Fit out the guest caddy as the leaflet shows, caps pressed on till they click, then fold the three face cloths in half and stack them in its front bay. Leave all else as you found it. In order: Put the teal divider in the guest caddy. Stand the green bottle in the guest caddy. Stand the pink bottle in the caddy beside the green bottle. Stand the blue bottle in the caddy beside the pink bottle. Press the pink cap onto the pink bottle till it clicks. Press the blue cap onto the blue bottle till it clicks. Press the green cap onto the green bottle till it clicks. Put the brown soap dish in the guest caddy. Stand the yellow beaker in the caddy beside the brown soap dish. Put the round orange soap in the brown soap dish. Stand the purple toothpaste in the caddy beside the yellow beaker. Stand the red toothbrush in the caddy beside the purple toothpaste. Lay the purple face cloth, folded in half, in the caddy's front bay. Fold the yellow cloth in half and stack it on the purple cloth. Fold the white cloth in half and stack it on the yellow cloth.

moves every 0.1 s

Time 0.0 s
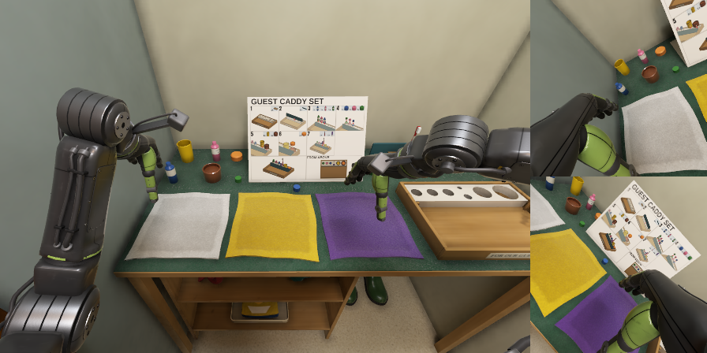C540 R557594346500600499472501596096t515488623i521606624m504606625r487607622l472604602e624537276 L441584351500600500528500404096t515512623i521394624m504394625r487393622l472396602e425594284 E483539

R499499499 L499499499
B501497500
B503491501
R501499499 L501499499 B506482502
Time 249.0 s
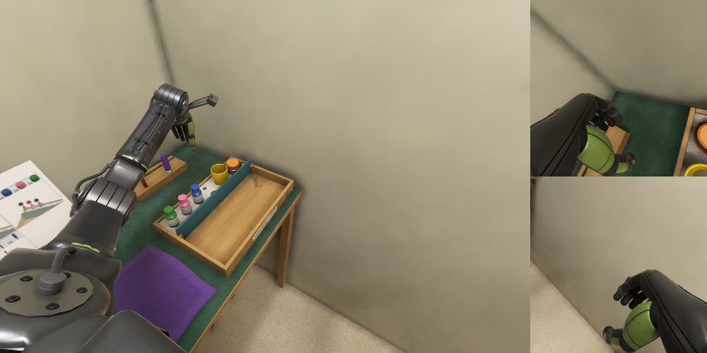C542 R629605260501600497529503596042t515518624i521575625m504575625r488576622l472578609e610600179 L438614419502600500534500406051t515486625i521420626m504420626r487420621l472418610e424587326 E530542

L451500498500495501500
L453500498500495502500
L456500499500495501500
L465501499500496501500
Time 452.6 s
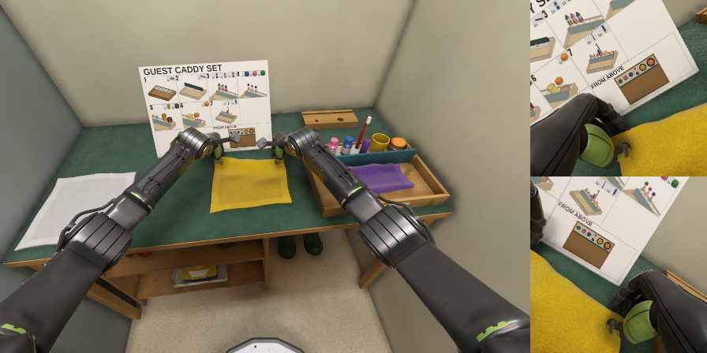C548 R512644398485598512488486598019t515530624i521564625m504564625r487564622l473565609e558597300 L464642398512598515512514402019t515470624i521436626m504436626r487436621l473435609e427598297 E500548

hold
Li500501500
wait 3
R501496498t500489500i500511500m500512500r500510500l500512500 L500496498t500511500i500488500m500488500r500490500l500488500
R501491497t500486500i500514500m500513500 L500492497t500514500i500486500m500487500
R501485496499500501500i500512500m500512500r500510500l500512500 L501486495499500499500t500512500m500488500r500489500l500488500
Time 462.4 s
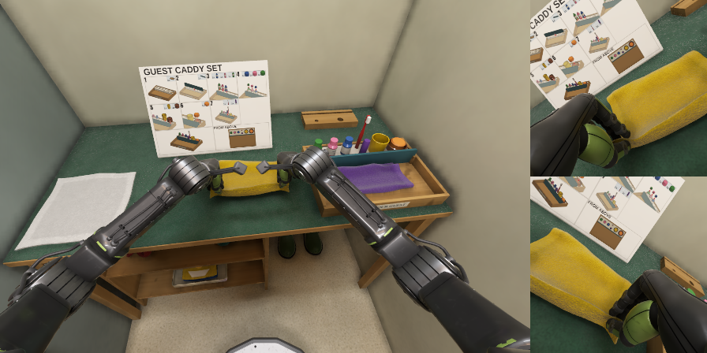C548 R514637369489599507487492599002t516530624i519546624m504546625r487547622l472549609e574610287 L468636362509599509513508401001t516468624i523453625m505451625r487453622l472451609e412608281 E500548

R499479514503500501500 L498480514503501499500
R499479514503500501500 L498479515503500500500
R498478515503500501500 L499478516503500500500
R498478515504500502500 L499478516504501500500
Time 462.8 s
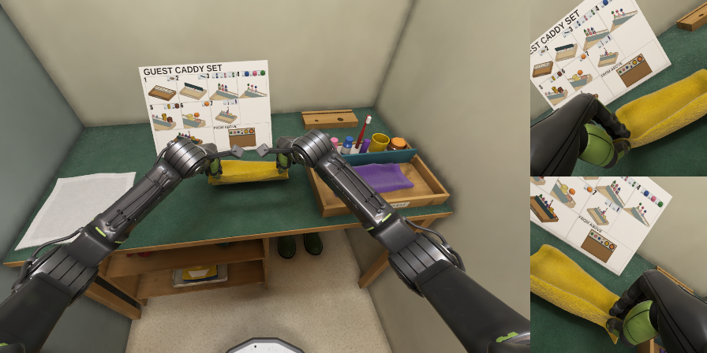C548 R513629376487599511487488598001t516530624i519546624m504546625r487547622l472549609e572606291 L467627370510599514513512402001t516468624i523453625m505451625r487453622l472451609e413604285 E500548

R498478515504500502500 L498478515504501499500
R499478515503501501500 L498479515503500499500
R499479515503501501500m501495497 L499478516503500500500
R499479514503500501500 L499478515504501500500e502488511
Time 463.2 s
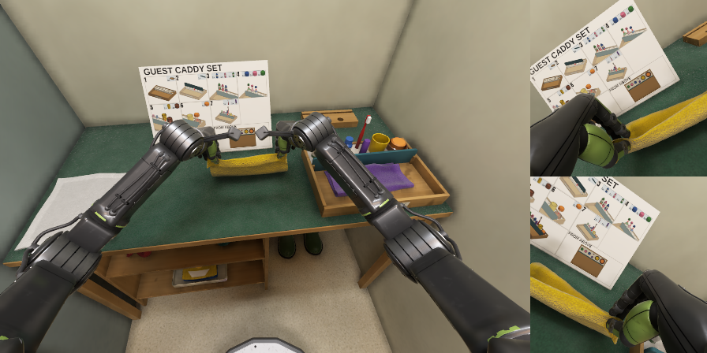C548 R512621382485598515488483598001t516530624i519546624m504546625r487547622l472549609e570602296 L467619376510598517512516402001t516468624i523453625m505451625r487453622l472451609e415601290 E500548

R499479514503500501500 L498479515504501500500e500488510
R498479514503500501500 L498480514503500500500
R498481513503500501500t501520494 L499481513503500500500
R499481512503500501500 L499481512
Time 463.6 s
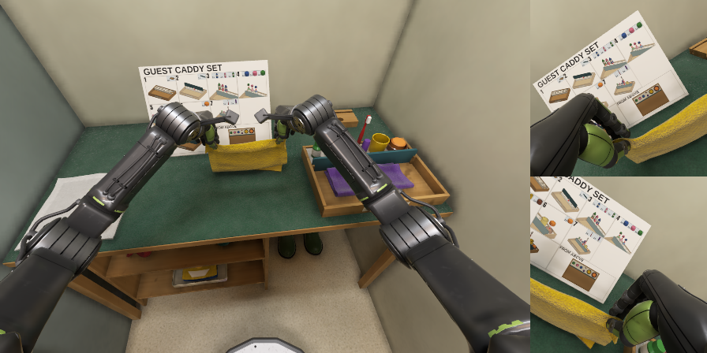C548 R511612389484597519488479597001t516530624i519547624m504546625r487547622l472549609e567597300 L466610383510597522511521403001t516468624i524453625m505451625r487453622l472451609e415596294 E500548

R499481511503500500500 L499481512502500500500
R499481511 L499481512503500500500
R499481512502500500500 L499481512503500500500
R499481511503500501500 L498481512502500500500
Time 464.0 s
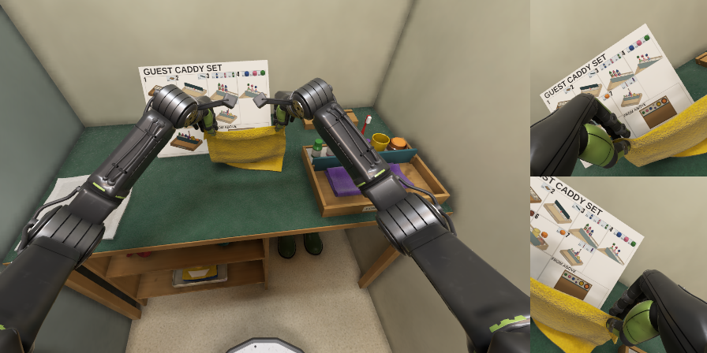C548 R511604395484596522488476596001t516530624i519547624m504546625r487547622l472549609e565591303 L465603389511596525511524404001t516468624i524453625m505451625r487453622l472451609e417592297 E500548

R499482511 L499482511502500500500
R499485510502501500500 L500484510502500500500
R499488506 L500489507
R500492503501500500500 L500492504501500500500
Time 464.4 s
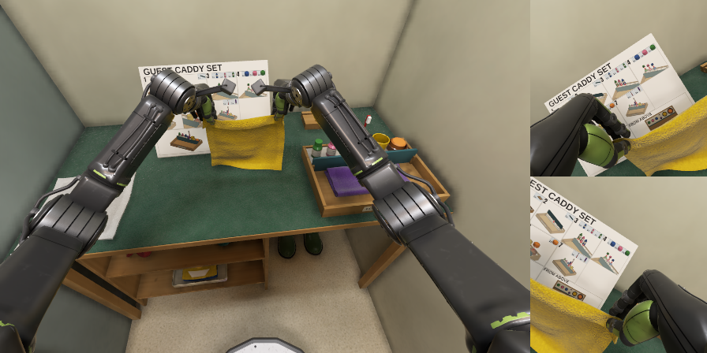C548 R510599399484596525489474596001t516530624i519547624m504546625r487547622l472549609e562587306 L465597394510596527511526404001t516468624i524453625m505451625r487453622l472451609e419588300 E500548

hold
L500497499
hold
hold
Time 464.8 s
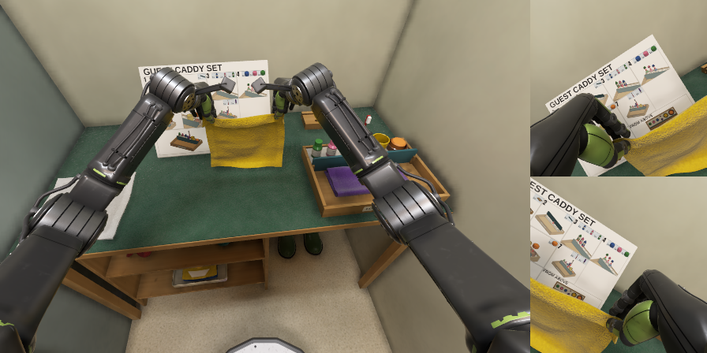C548 R510599400483595525489473596001t516530624i519547624m504546625r487547622l472549609e562587306 L464597394511596527511526404001t516468624i524453625m505451625r487453622l472451609e419588300 E500548

hold
hold
hold
hold
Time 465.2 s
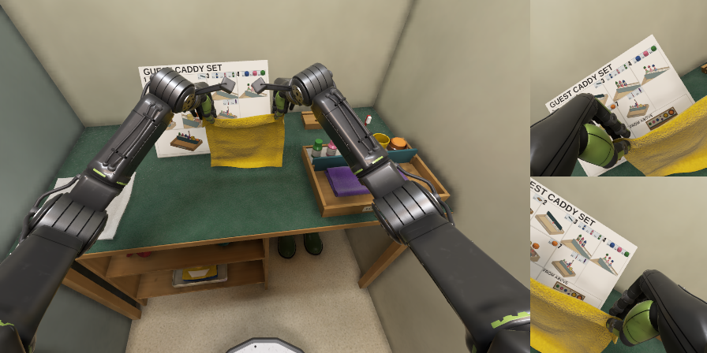C548 R510599400483595525489473596001t516530624i519547624m504546625r487547622l472549609e562587306 L464597394511596528511526404001t516468624i524453625m505451625r487453622l472451609e419588300 E500548

hold
hold
hold
hold
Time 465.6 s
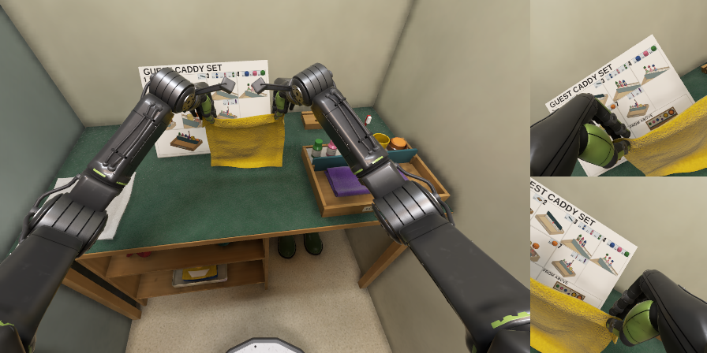C548 R510599400483595525489473596001t516530624i519547624m504546625r487547622l472549609e562587306 L464597394511596528511526404001t516468624i524453625m505451625r487453622l472451609e419588300 E500548

hold
hold
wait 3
R500496500 L501497500
R500494501 L500495501501500501500
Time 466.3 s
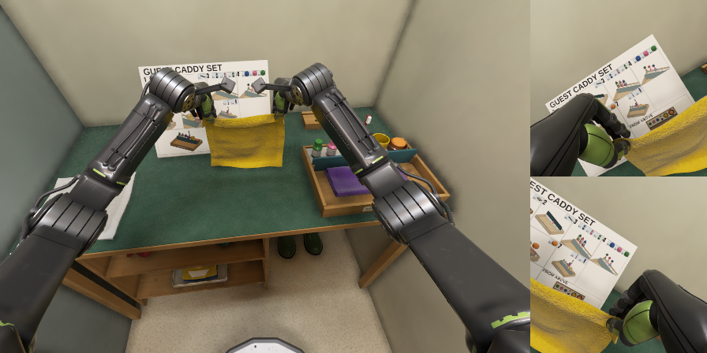C548 R510598400483595525489473596001t516530624i519547624m504546625r487547622l472549609e562586306 L464597394510596527511526404001t516468624i524453625m505451625r487453622l472451609e419588301 E500548

R500492502 L500492502
R500491503501500500500 L500490503501500500500
R500489504 L500490504
R500490504 L500491504
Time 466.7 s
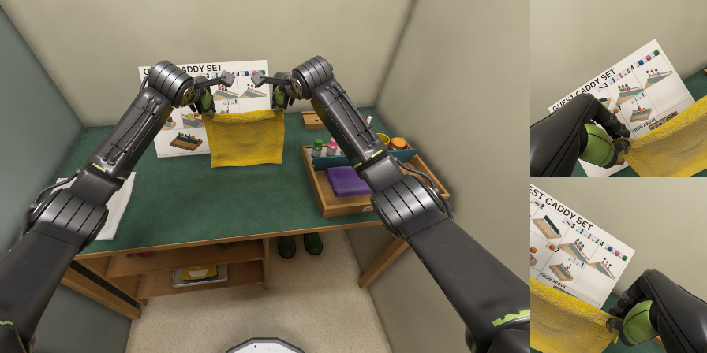C548 R510595402484595525489473596001t516530624i519547624m504546625r487547622l472549609e561584307 L464593396510595529511527405001t516467624i524453625m505451625r487453622l472451609e420586302 E500548

R500491503 L501491503
R500494501 L501493502
R500496500
L500498499
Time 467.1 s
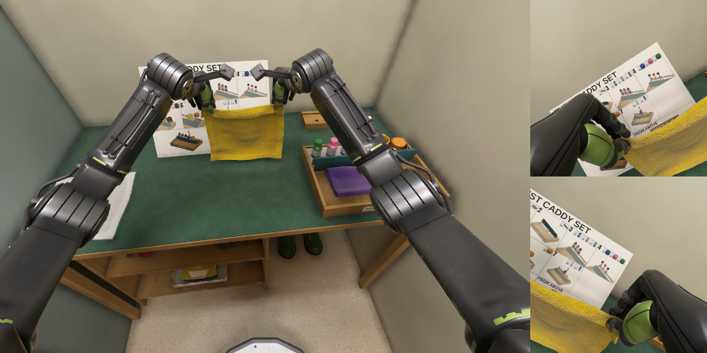C548 R510593403483595525489473596001t516530624i519547624m504546625r487547622l472549609e560582308 L464591397510595529511527404001t516467624i524453625m505451625r487453622l472451609e421584303 E500548

R500498499501500501500
hold
R501499498500500500500
hold
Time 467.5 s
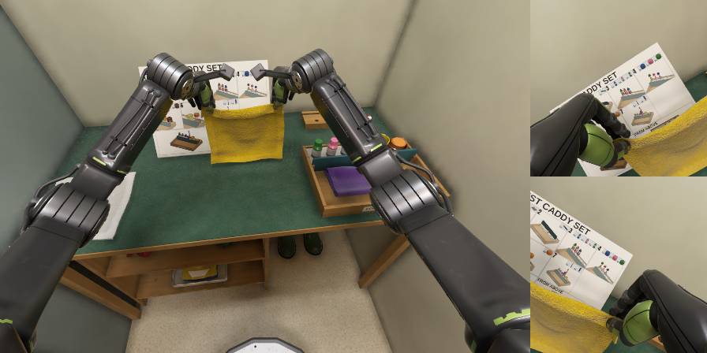C548 R510593403483595526489472595001t516530624i519547624m504546625r487547622l472549609e560582308 L464591397510595529511528405001t516467624i524453625m505451625r487453622l472451609e421584303 E500548

hold
hold
hold
hold
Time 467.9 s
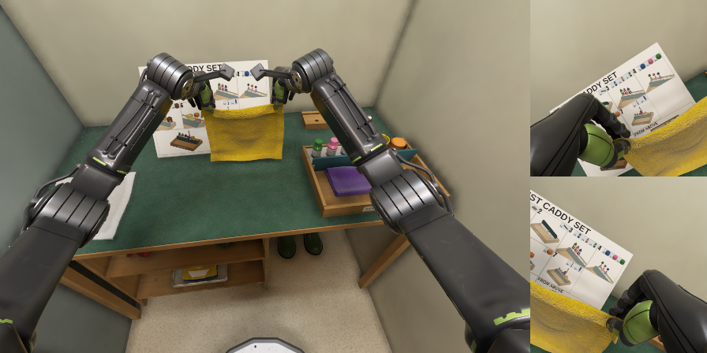C548 R510593403483595526489472595001t516530624i519547624m504546625r487547622l472549609e560582308 L464591397510595529511528405001t516467624i524453625m505451625r487453622l472451609e421584303 E500548

hold
hold
hold
hold
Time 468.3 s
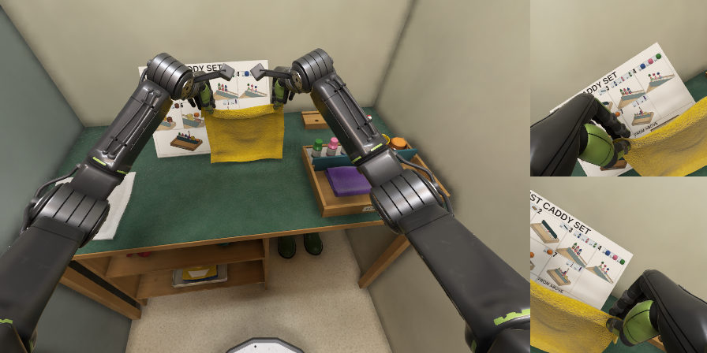C548 R510593403483595526489472595001t516530624i519547624m504546625r487547622l472549609e560582308 L464591397510595529511528405001t516467624i524453625m505451625r487453622l472451609e421584303 E500548

hold
hold
hold
hold
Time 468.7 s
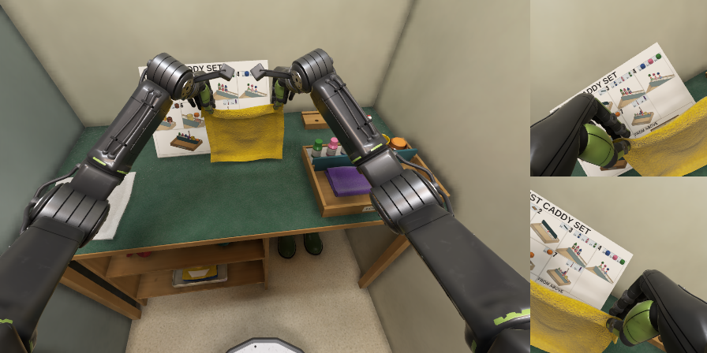C548 R510593403483595526489472595001t516530624i519547624m504546625r487547622l472549609e560582308 L464591397510595529511528405001t516467624i524453625m505451625r487453622l472451609e421584303 E500548

hold
R501501500 L500501500
R501504502 L500503501
R500506503 L500505503
R500507503 L500507503
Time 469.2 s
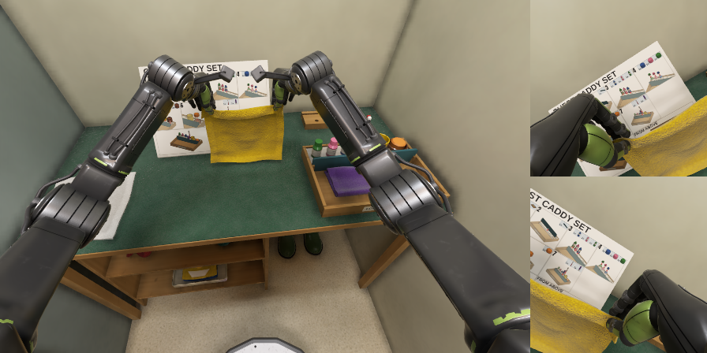C548 R510595404483595525489472595001t516530624i519547624m504546625r487547622l472549609e560582308 L464593398510595529511528405001t516467624i524453625m505451625r487453622l472451609e421584303 E500548

R500507503 L500508503
R500508503 L500507503501501500500
R500507501 L500505501
R501505498 L500505498
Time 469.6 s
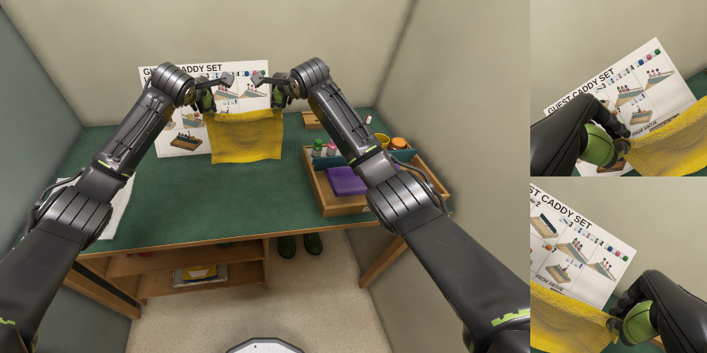C548 R509598406483595525489472595001t516530624i519547624m504546625r487547622l472549609e558582308 L464596400510595529511528405001t516467624i524453625m505451625r487453622l472451609e422586302 E500548

R502503491e507505497 L501503491
R503501484 L502501485
R504500481 L503500481
R503501481 L503500481
